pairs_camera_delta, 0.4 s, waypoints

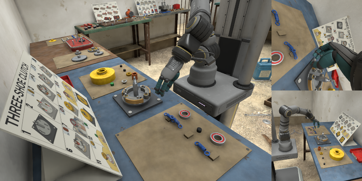R 97 1 541, -13 71 69, -73 40 -55, 18, tips 13 24 105, 20 55 105, 5 55 105. Base. Camera 405, -8 -84 -54

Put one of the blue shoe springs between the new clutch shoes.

position x=+35 y=+56 z=-31 rotation rx=+6.2 ry=+4.7 rz=+5.0 grip=+1 thumb thumb_x=+0 thumb_y=+0 thumb_z=+0 index index_x=+0 index_y=+0 index_z=+0 middle middle_x=+0 middle_y=+0 middle_z=+0 | base forward=+0 left=+0 turn_left=+0.0
